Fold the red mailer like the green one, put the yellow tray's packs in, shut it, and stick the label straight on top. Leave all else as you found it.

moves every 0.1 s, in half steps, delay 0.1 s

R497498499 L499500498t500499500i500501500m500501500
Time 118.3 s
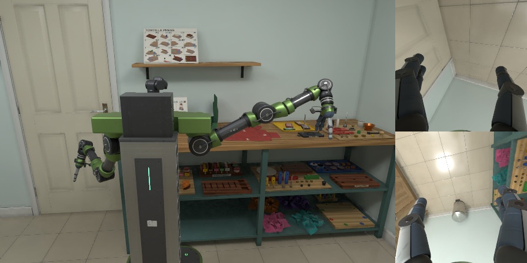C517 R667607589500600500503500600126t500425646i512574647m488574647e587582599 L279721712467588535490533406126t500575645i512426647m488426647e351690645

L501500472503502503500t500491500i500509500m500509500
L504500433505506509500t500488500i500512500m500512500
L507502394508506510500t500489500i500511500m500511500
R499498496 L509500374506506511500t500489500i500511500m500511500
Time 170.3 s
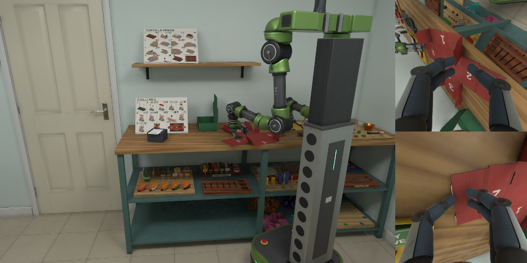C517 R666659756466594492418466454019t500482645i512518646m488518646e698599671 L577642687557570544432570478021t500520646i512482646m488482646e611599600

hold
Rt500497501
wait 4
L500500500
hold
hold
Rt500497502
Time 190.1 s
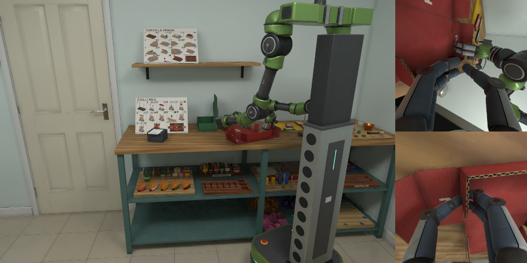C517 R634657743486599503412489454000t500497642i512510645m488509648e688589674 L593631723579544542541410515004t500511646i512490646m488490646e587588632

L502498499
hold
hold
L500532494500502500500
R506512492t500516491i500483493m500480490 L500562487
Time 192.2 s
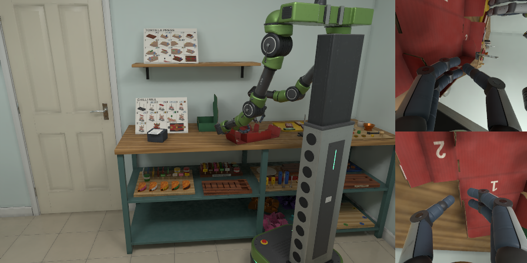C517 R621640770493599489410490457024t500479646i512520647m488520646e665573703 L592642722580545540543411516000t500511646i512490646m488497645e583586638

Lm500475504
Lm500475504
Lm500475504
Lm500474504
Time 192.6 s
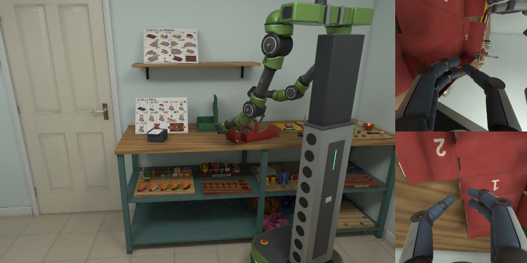C517 R621640771494599489410490457024t500479646i512520647m488520646e664572704 L592641722579545540543411516002t500511646i512490646m488494646e583586638

Lm500474504
R497500499 Lm500473504
Lm500473504
Lm500472504
hold
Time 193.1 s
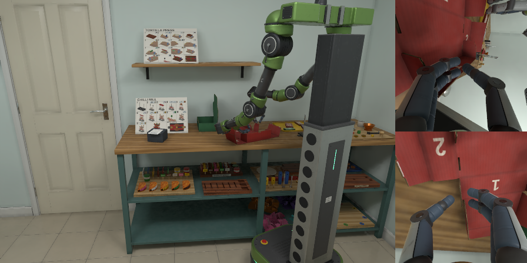C517 R621640771494599490410490457024t500479646i512520647m488520646e664572704 L592641722579546540543411516003t500511646i512490646m488493646e583586638

Lm500472504
Lm500471504
hold
Lm500471504
R497506499 Lm500471504
R497524497 Lm500470504
R496540495
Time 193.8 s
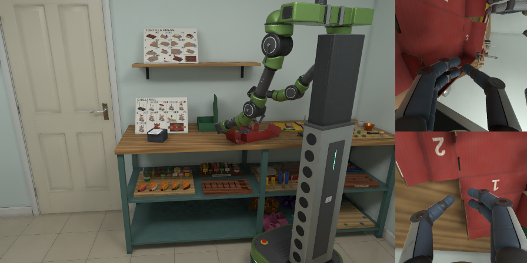C517 R621640771494599490410490457024t500479646i512520647m488520646e664572704 L592641722579546540543411516003t500511646i512490646m488492646e583586637

R497548497
R497544499
Lm500470504
R499516498
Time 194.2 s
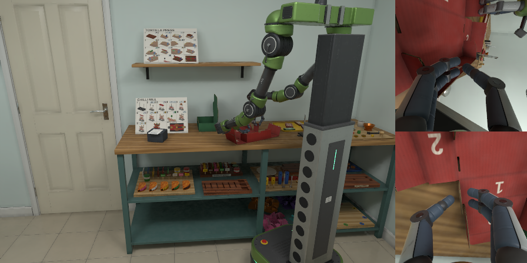C517 R620647771494599489410490457024t500479646i512520647m488520646e663571705 L592641722579546540543411516003t500511646i512490646m488491647e583586637

R499506498500502500500 Lm500470503
R499502498t500506499i500495500m500496500
hold
Rt500506500i500495500 Lm500470503
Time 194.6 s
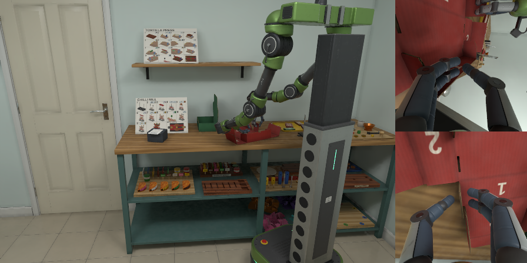C517 R620649770494599489410490458022t500480646i512519647m488520646e663571705 L592641722579546540543411516004t500511646i512490646m488491647e583586637

Rt500505500i500495500m500496500
Rt500504500i500495500m500496500
Rt500505500i500495500
Rt500505500i500495500m500496500
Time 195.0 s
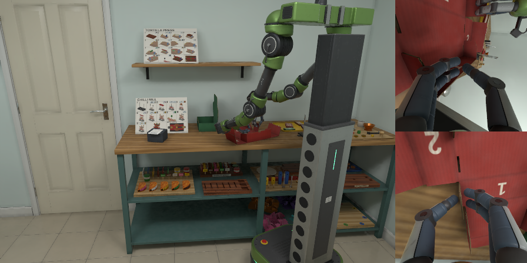C517 R620649770494599489410490458010t500487645i512513647m488515646e663571705 L592641722579546540543411516004t500511646i512490646m488490647e583586637

Rt500505500i500495500m500496500
Rt500505500i500495500m500496500
Rt500500499i500499500m500496501
Rt500499499m500496500
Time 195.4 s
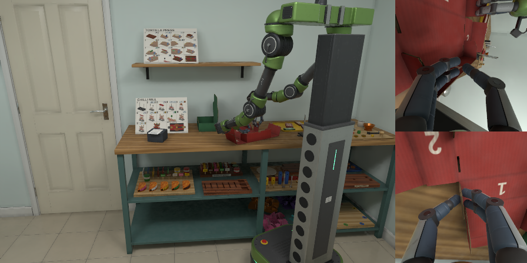C517 R621649770494599489410490458001t500491646i512509647m488511646e663571705 L592641722579546540543411516004t500511646i512490646m488490647e583586637

Rm500495500
Rt500504499i500496499m500498499
Rt500516493i500488495m500491496
Rt500525486i500480490m500484491
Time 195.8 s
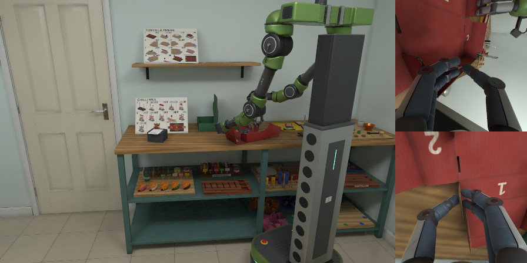C517 R620649770494599489410490458001t500490645i512508647m488508647e663571705 L592641722579546540543411516004t500511646i512490646m488490647e583586637

Rt500528483i500477488m500480489
R499500498503500503500t500526484m500480489
R502498495515500507500i500477487
R502498489525500512500m500480489
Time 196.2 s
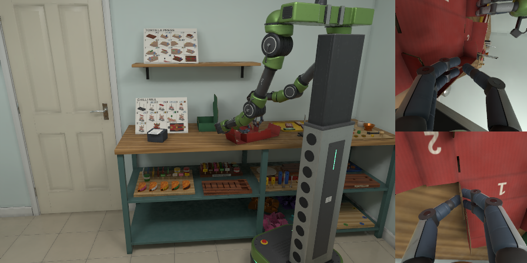C517 R620649770493599490410490458000t500493644i512507647m488507646e663571705 L592641722579546540543411516004t500511646i512490646m488490647e583586637

R505498485535500515500
R507496483538500518500
R509498482540500518500
R508498480540500518500
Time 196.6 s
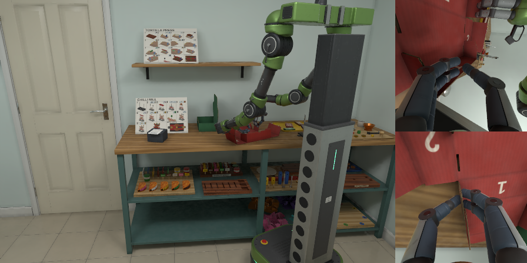C517 R621648769486599505411490457000t500493644i512507646m488507646e670579695 L592641722579546540543411516004t500511646i512490646m488490647e583586637

R509500478540498518500 Lm500470504
R511500477541498520500
R512500475541500520500
R512502473541500520500 Lm500471503
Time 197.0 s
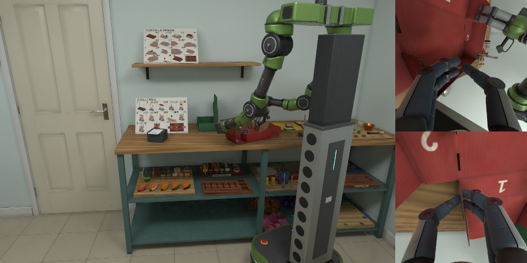C517 R622648766477594525412490454000t500493644i512507646m488507646e679586683 L592641722579546540543411516004t500511646i512490646m488490647e583586637

R512504473541500520500
R512508475541500520500 Lm500472503
R512510475541500520500
R510510475536500517500
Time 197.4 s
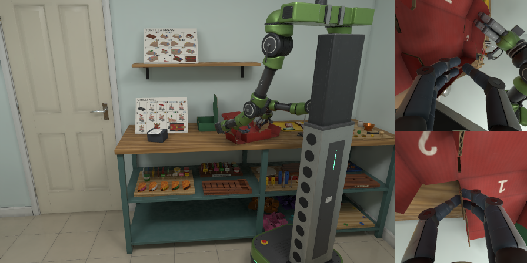C517 R624648763468584544412491452000t500493644i512507646m488507646e689590672 L592641722579546540543411516004t500511646i512490646m488489648e583586637

R510512473 Lm500473503
R512512473510498505500 Lm500473502
R511516471497498499500
R513520470489498493500 Lm500473502
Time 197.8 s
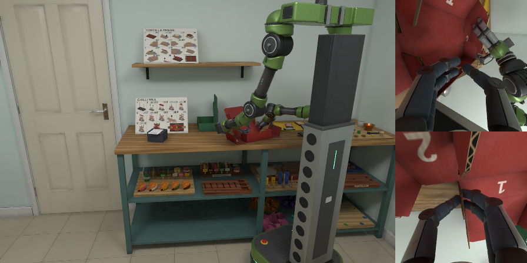C517 R625649760462574556413492451000t500493644i512507646m488507646e696591665 L592641722579546540543411516004t500511646i512490646m488489647e583586637

R511526471480500490500 Lm500473503
R510530473472500486500
R510536475464500481500t500524486i500475487m500480489
R509542478459500478500
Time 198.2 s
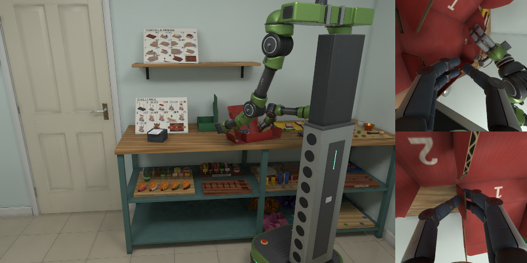C517 R627651756464579550413491452000t500494644i512508647m488507645e696591665 L592641722579546540543411516004t500511646i512490646m488491646e583586638

R509544482459498478500t500522487i500473484
R505540490462498482500 Lm500472504
R504538492464498483500t500522487i500474486
R502534495469500483500
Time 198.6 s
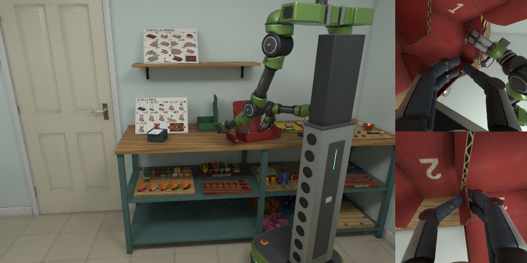C517 R628655753472589535412490453000t500497641i512511648m488508645e692590669 L592641722579546540543411516004t500511646i512490646m488490646e583585638

R503532497476500487500
R501526497
hold
hold
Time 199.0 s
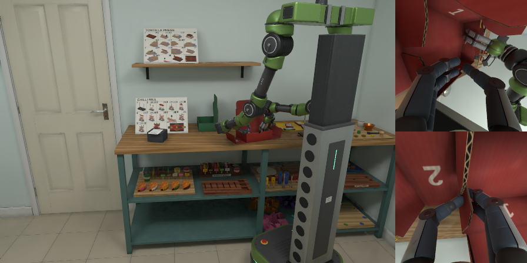C517 R629657752476594524412490454000t500498641i512512649m488508645e688590673 L592641722579546540543411515004t500511646i512490646m488490647e583585638

hold
L494520508502486495500m500474503
L489524523502474495500
L483530536502472495500
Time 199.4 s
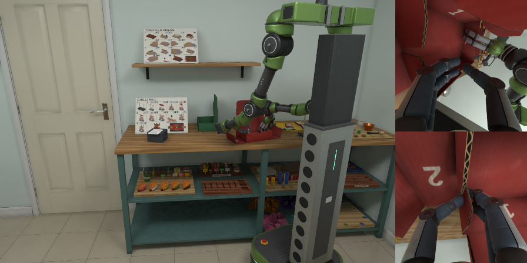C517 R629657752476594524412489454000t500498641i512512649m488508645e688590673 L592641722579546541543411516004t500511646i512490646m488490647e583586638

R500518500t500515492i500478489m500484493 L484536544
R500510500497500497500t500505498i500492497m500494498 L487536536
R500500500500500500500t500499500i500501500m500501500 L496534525
R498498501t500498500i500502500m500502500 L503528509504500494500m500470504
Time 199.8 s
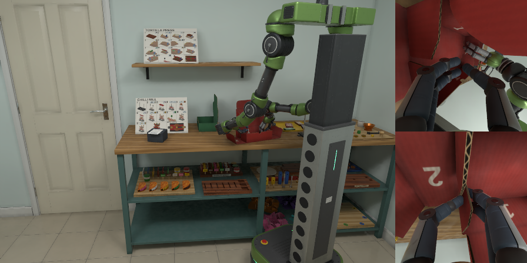C517 R629657752476594524412490455000t500497641i512513649m488509646e688589673 L589643727573546551541412522003t500511646i512490646m488493646e583585638

R499492498t500497500i500503499m500503500 L508522499i500495502m500471503
R506460481t500496500i500503499m500503500 Li500492503
R517428462t500493501i500506498m500504500 Li500491503m500475502
R530404445499500503500t500489503m500505500 Li500490503
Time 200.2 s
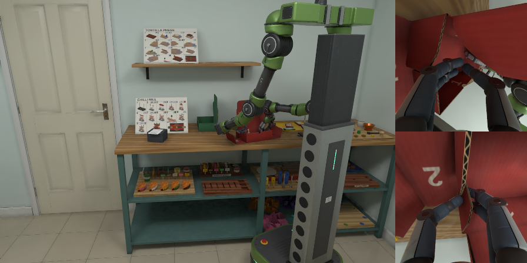C517 R629656752476594525412489455003t500494641i512516649m488512646e689590672 L588643730572547551542412522002t500511646i512496645m488488647e582585639

R545402440496498508500t500490503i500502498m500505500 Lm500476503
R565422456490496518500t500493503 Li500490502
R586448479485494529500i500499499m500502501 Li500490502m500477503
R597468500481494536500t500498501i500499500 Li500490502m500478503
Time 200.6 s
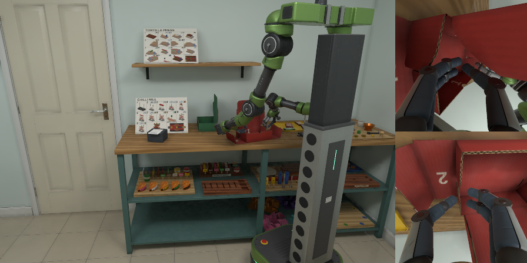C517 R635641743473593523412486454018t500483644i512519647m488517646e697591664 L588643730572547551542412522004t500511646i512493646m488487647e582585639

R601480511480492541500 Li500490502m500479503
R599490523478492541500i500499500 Lm500480503
R595500530477492542500 Li500490501m500481502
R588516546473492539500 Lm500482502
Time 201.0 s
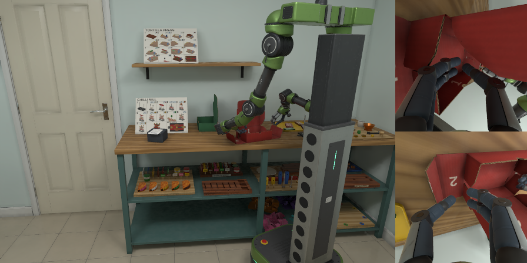C517 R650637743453588511419463454020t500481645i512519647m488518647e704591655 L588643730572547552543412521005t500511646i512491647m488486648e582585639

R580532559470492536500 Lm500483502
R569548571469492532500 Lm500483502
R558564569468492528500 Li500492502m500483503
R529586547476494521500 Lm500483503
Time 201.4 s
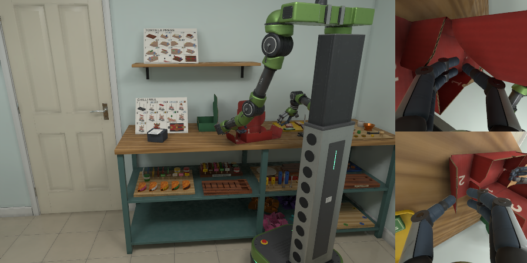C517 R662640751436577496431441458020t500481645i512518647m488518647e701591661 L588643730572547552543412521006t500511646i512488647m488488647e582585639

R501600521485496512500 Li500495501m500484503
R486582503 Li500497501
R487550498 Li500498501
Lm500485503
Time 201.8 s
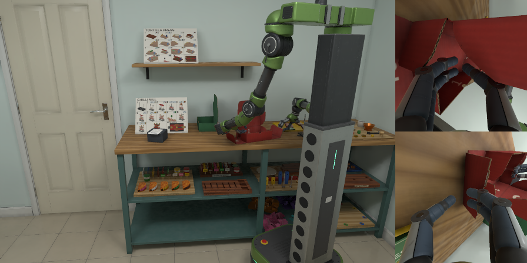C517 R665654756429569486439430463020t500481645i512518647m488518647e700590673 L588644730571547552543412522007t500511646i512486647m488488647e582585639

Li500499500
Li500499500m500484503
Li500499500
Li500499500
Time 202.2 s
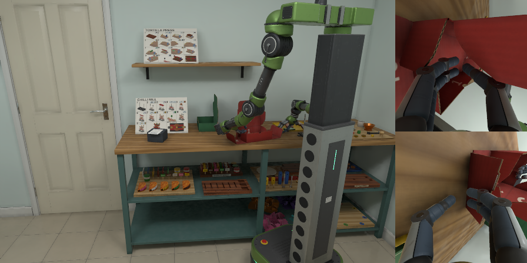C517 R664656756430570486438430463020t500481645i512518647m488518647e700590673 L588644729572547551542412522005t500511646i512488647m488489647e582585639

Lm500485502
Li500498500
Li500498500
R501502502
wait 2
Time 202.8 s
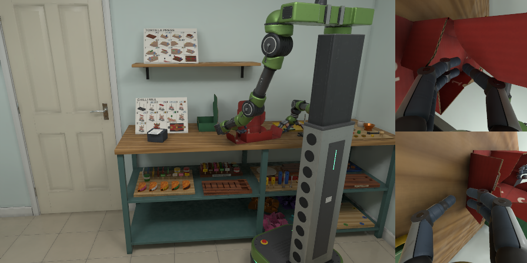C517 R664656756430570486438431463020t500481645i512518647m488518647e700590673 L588644729572547551542412522003t500511646i512491646m488491646e582585639

hold
R500500500
Li500496500
R485502493
R459508480
R440510472 Lm500483504
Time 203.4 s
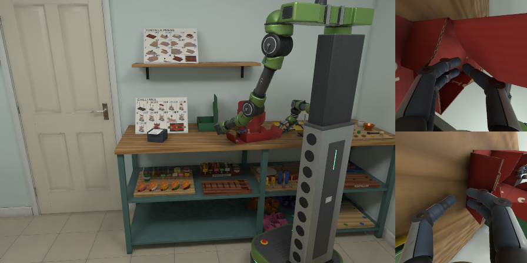C517 R663657756430570486438431463020t500481645i512518647m488518647e700590673 L588644729572547551542412522003t500511646i512491646m488491646e582585639

R435510472 Li500495502
R445506477
R458504483 Li500495502m500484503
R470504487
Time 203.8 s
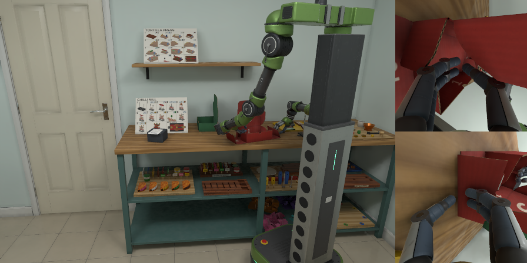C517 R654658752430570486438431463018t500481645i512515646m488518647e699591671 L588644729572547551542412522004t500511646i512490647m488490647e582585639

R478504491i500504502
R483496493i500506502
R488484496t500499501
R490468497i500506502 Lm500485502
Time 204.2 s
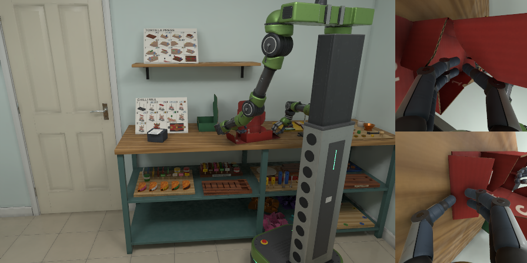C517 R651658750430570486438431463019t500481645i512516646m488518647e699591670 L588644729572547551542412522005t500511646i512489647m488490647e582585639

R488454496i500505502 Li500497500
R478444493
R466434488t500504499
R452434483
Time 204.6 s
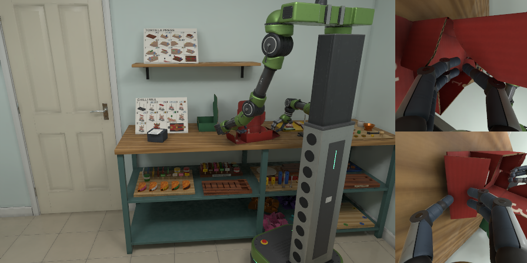C517 R649651750430570486438431463025t500476647i512520648m488518647e699591668 L588644730572547552543412522004t500511646i512490646m488490647e582585639

R437440478499500503500t500507498i500501500
R436456476t500507499
R448474480t500506499i500498499
R483472495t500496500i500507499m500509500 Lm500485503
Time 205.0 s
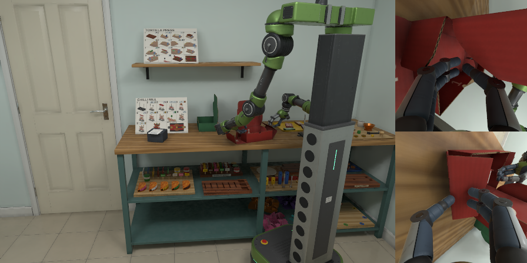C517 R642641747430570487438431463023t500479646i512521648m488518647e699591667 L588644730571547552543412521004t500511646i512491646m488490647e582585639

R530456513501500502500t500488499i500514499m500514500 Li500495501
R574452529506500500500t500486499i500514499
R611470544515502499500t500488499i500510499 Li500494501
R613514543516502498500t500496500i500503500 L514518493
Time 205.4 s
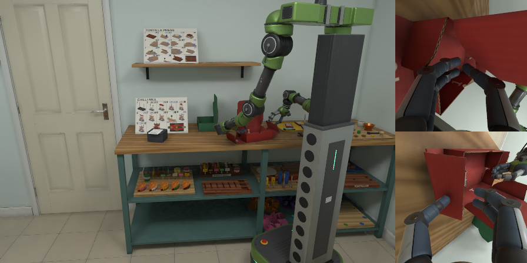C517 R646635749430570488438431462046t500468645i512533646m488530647e699591667 L588644729572547552542412522003t500511646i512491646m488491646e582585639

R593564535514502497500i500499500
R559582522510500499500i500497501 Li500494502
R529564511506500498500 Lm500484503
R512534504
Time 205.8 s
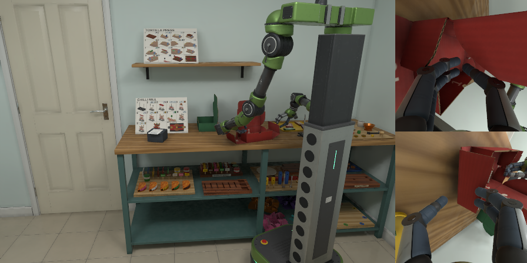C517 R660643754430571493437434458049t500466645i512533647m488532647e700591666 L588644729571547552542412521004t500511646i512490647m488491647e582585639

Ri500499500 Lm500483503
hold
hold
Li500496500
R483502495499500503500
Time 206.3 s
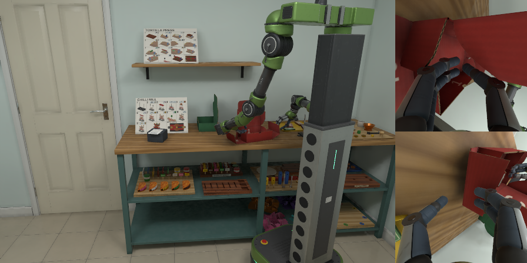C517 R661646754431572494437435457048t500466645i512532647m488532647e700591665 L588644729571547552542412522004t500511646i512489647m488491647e582585639

R457506487496498508500
R440510481496496512500
R440516481493494517500
R450520484494494519500
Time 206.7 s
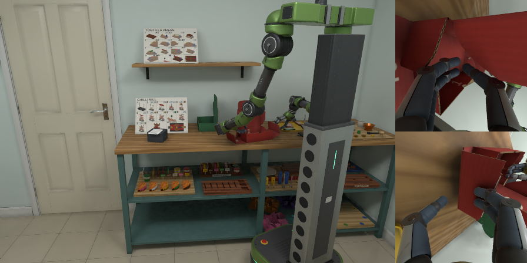C517 R655647752428569492440432457048t500466645i512532647m488532647e700591665 L588644729571547552542412522003t500511646i512490646m488491647e582585639

R457524487493494522500 Lm500482503
R461518486493496517500i500501500m500501500
R461500486497498510500
R458484483501502496500
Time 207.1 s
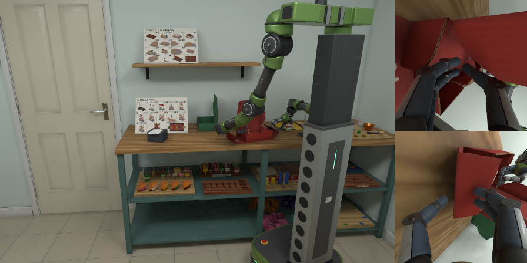C517 R648649750422561487449425459048t500466645i512532647m488532647e700591666 L588644730571547552542412522004t500511646i512490646m488491647e582585639

R453474480507504483500
R448472480512508473500t500501500i500499500m500499500
R447476481516510467500
R447484481521512463500t500503500i500498500m500497500
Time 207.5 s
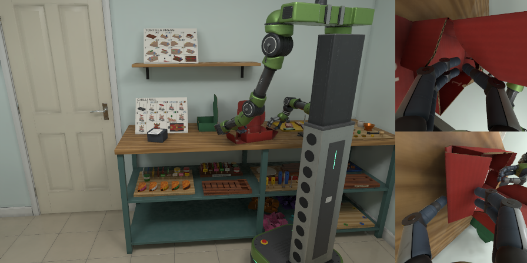C517 R641646747427568491441431457049t500465645i512532647m488532647e700591664 L588644730571547552542412522004t500511646i512490646m488490647e582585639

R445494481525514462500t500509499i500495499m500495499
R443502484529514460500t500517497i500490498m500490498
R448512484531516462500t500524494i500484496m500485496 Lm500483503
R459518487536518462500t500517495i500488497m500489497 Li500495501
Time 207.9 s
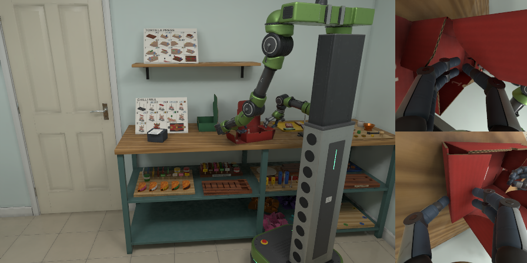C517 R634645745443582505426451455035t500473644i512526645m488525646e700591662 L588644730571547552543412521004t500511646i512490646m488490647e582585639

R471524489541520465500t500509498i500491499m500492499 Lm500483503
R480528492544520468500t500502500i500498500m500500501
R485530495544518474500t500497501i500504501m500505501
R490532495541518479500t500496503i500504502m500504502
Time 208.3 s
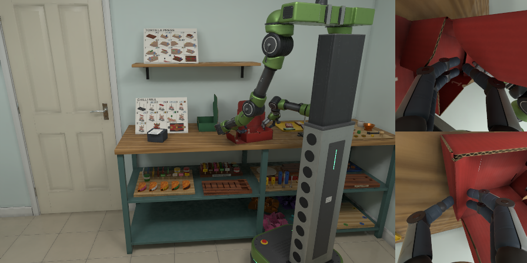C517 R631648744461587529414476456021t500479642i512519644m488517644e700591662 L588644730571547552543412522004t500511646i512489647m488490647e582585639

R496526499541516484500t500501501i500500501m500500501
R503520501538514489500t500510498i500492499m500493499
R507516502535512492500t500521493i500484496m500486496
R507514502532512495500t500525490i500481494m500483494 L517496488502514493500t500495500i500504501m500499502
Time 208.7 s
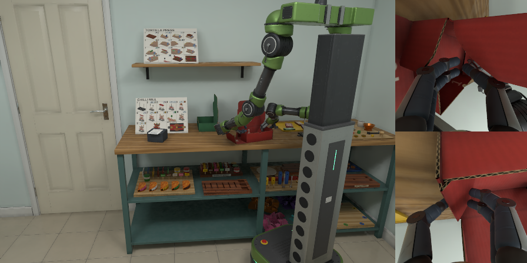C517 R630651744472581551409493460024t500477644i512521645m488516645e700591662 L588644729572547551542412522004t500511646i512489647m488491646e582585639

R507514502528510496500 L524456477501534497500i500505500m500503501
R506514500525508500500t500522491i500482494m500488496 L532432476497542510500t500495500i500506500m500504500
R508514499522506501500t500520491m500487495 L535420486492530530500t500496498i500504498m500505498
R510514499517506500500i500482494m500486495 L542434494487514549500t500488494i500510496m500511495
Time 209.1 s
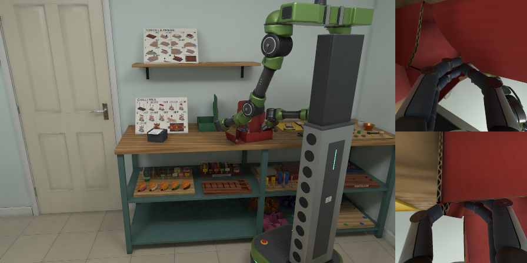C517 R631652745476573564407501464012t500484642i512517644m488511644e701591661 L591638727578549540547413516000t500506646i512494647m488493647e582585640

R512514498513506500500t500519492m500486494 L555446500485500567500t500481489i500516492m500516492
R513514500510506499500 L561452506483492580500t500482490m500516493
R513514502 L566456513482488589500t500489495i500509496m500509496
R511514500504504499500 L571458515482484593500t500496499i500504499m500504499
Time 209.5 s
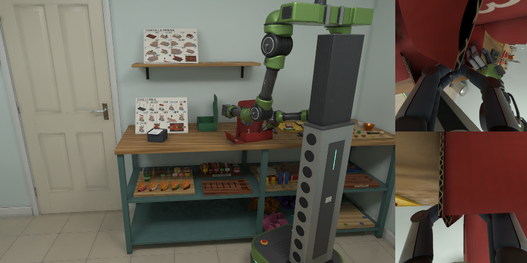C517 R631652745477567570406503466011t500485642i512516644m488511644e701591661 L599631727555577532575437522000t500501643i512497645m488498646e592589630

L577462522482484593500t500502501i500499500m500499500
L588470528482484593500i500499500m500499500
L602484538479482592500t500501500
R509512501 L616498548478482588500t500499499i500501499m500501499
